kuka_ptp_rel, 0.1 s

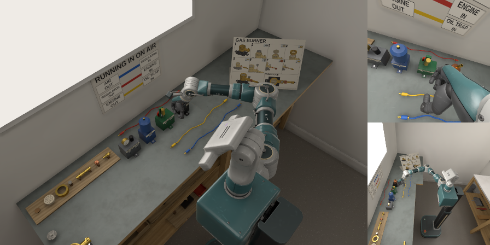R joints 82 63 -85 95 -104 67 -123, 577 -266 166, -21 29 -94, 92 -27 -29, 17, tips 17 23 106, 17 68 108, 6 43 75, -10 40 66, -21 39 60. Torso joints 760. Base. Camera -106 364 1227, 46 -45 -77, -72 -69 -3

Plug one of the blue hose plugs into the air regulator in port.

PTP_REL {A1 -2.53, A2 0.76, A3 -0.73, A4 2.35, A5 -4.21, A6 -4.66, A7 0.69}
GRIP(17.0)
